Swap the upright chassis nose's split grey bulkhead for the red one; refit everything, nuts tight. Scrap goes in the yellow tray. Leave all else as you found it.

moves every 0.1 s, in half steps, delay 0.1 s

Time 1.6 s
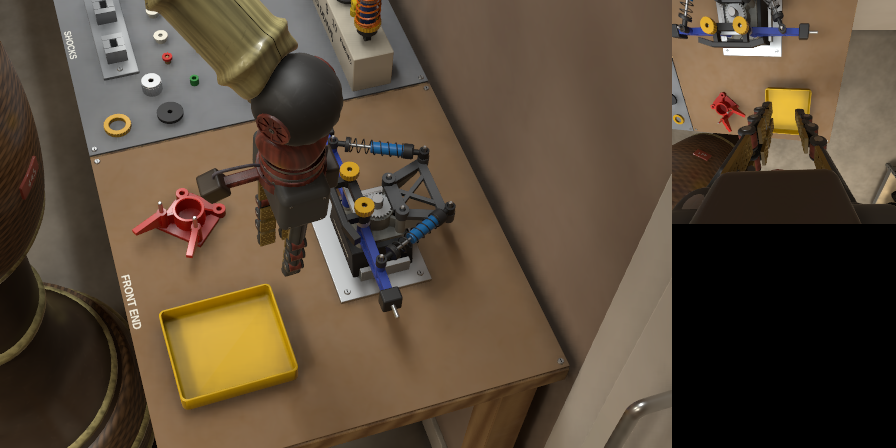C555 R490740417494599511539512409033e414613450

R591498559506474500500
R591498559506476500500
R591502556506478500500
R591504556504480501500
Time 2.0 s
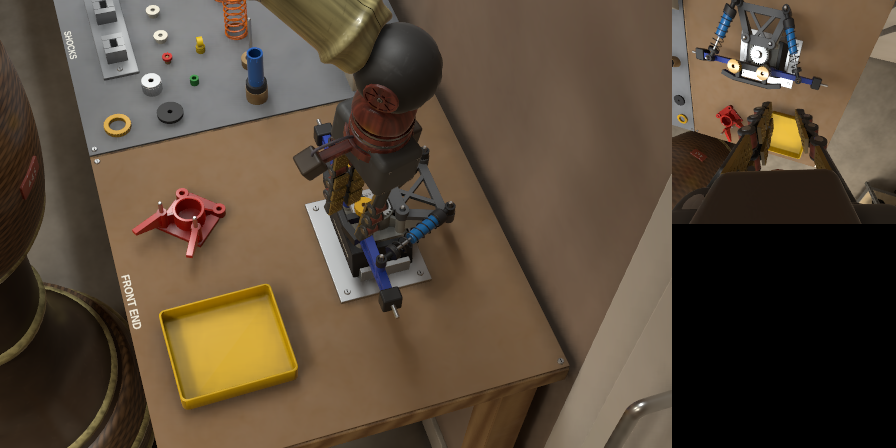C555 R510740429490599513555516418033e427622453

R585508553504482501500
R575508549503486500500
R557510537501492499500
R535512524501496499500
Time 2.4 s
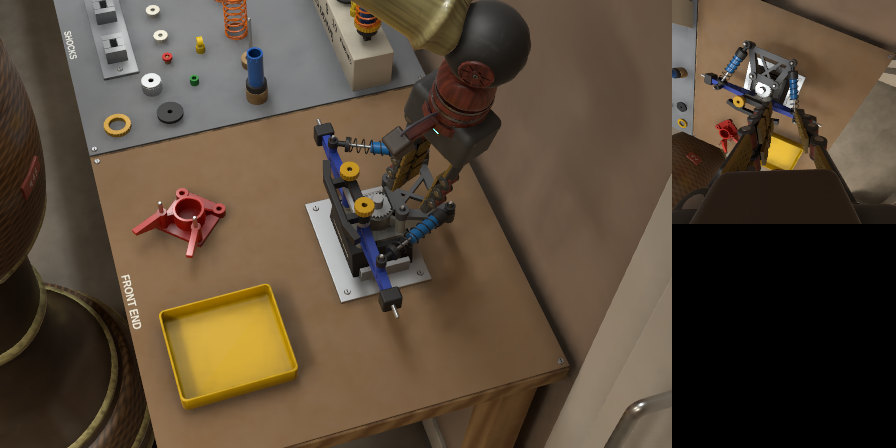C555 R528742440487598514564519426033e441635457

R514508511501498499500
R503502503
hold
hold
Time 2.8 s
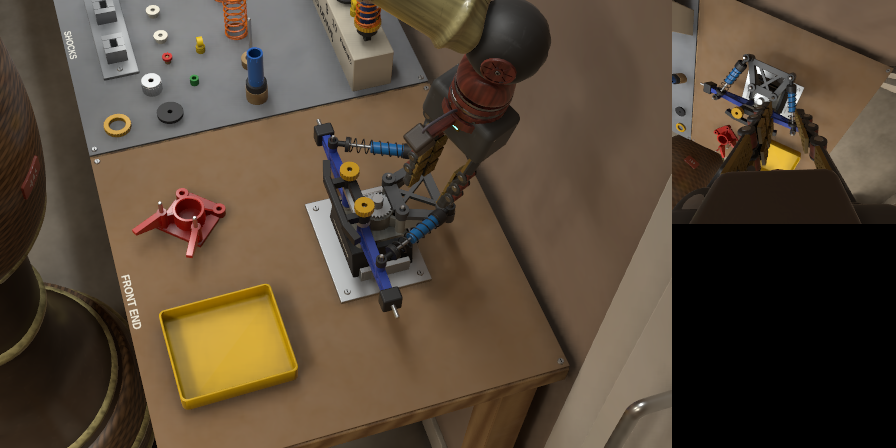C555 R532744443487598514565519427033e445640458

hold
hold
R496496499
R494494497
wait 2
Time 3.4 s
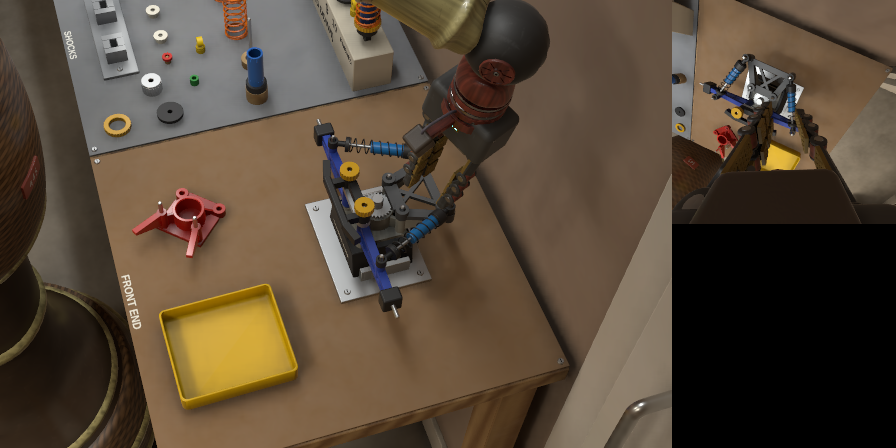C555 R532744442487598514565519427033e444639458

hold
R497500500
R496516501
R494534500
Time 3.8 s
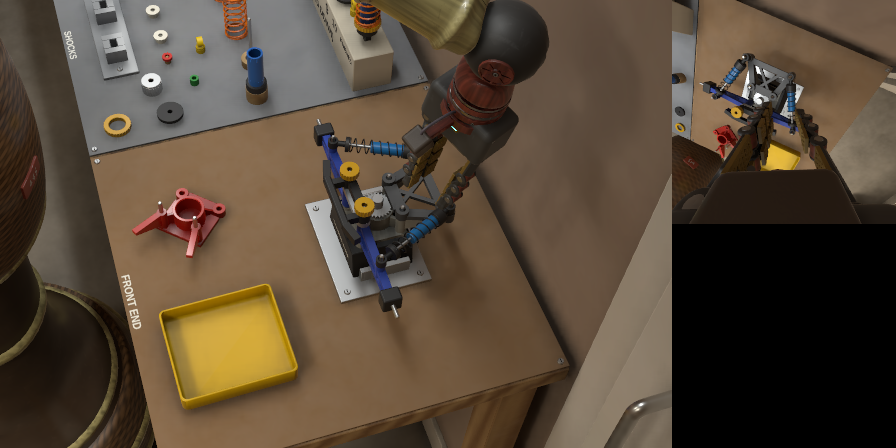C555 R532744442487598514565519427033e444640458

R493550496501498499500
R496554493
R493554493
R493552496
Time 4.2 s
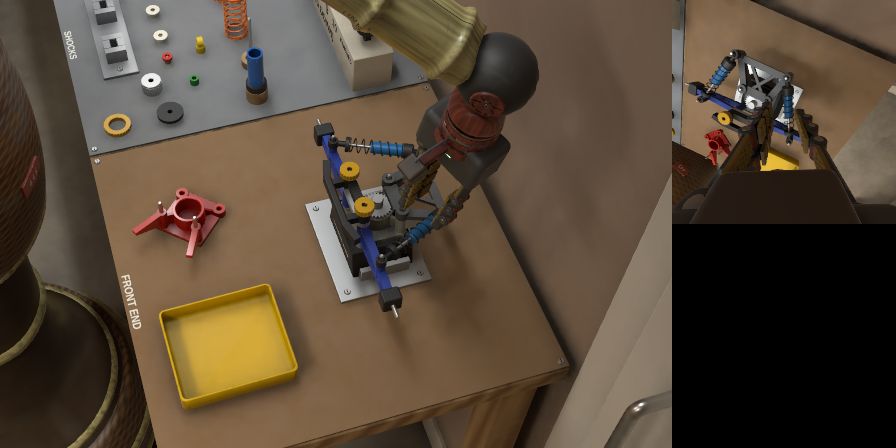C555 R531756442487598515566520427033e446644457

R493546501
R493536504499500499480
R493520504
hold
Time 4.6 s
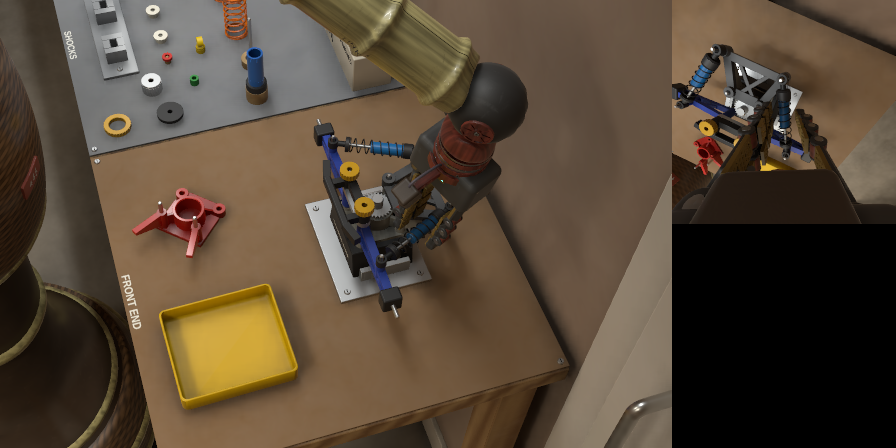C555 R530765442487598514566519427033e448648456

R497496500
hold
hold
hold
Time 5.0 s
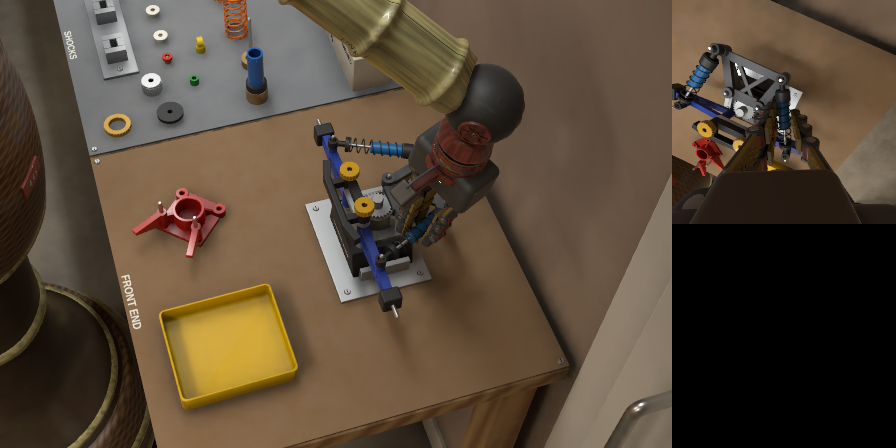C555 R530766442488598514566519427020e448648457

hold
R497496500501500499491
hold
hold
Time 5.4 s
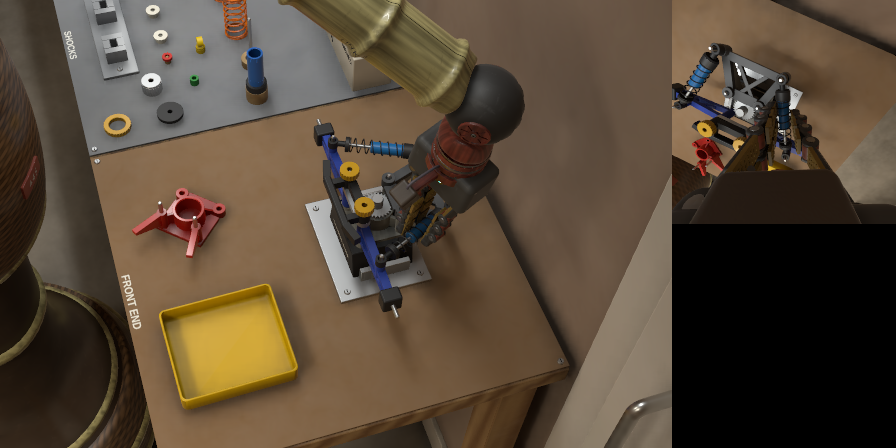C555 R530766442488598515566519428019e448648456

R497480500
R497462500
R500450497
R501452490499502499500
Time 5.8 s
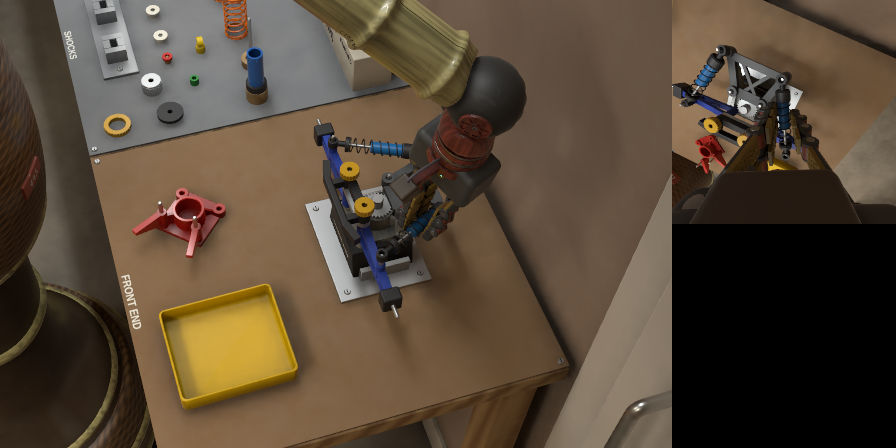C555 R530761442488598515566519427019e447646457

R513472465496508499500
R524496439494514497500
R528524424494520494500
R532542419491526492500
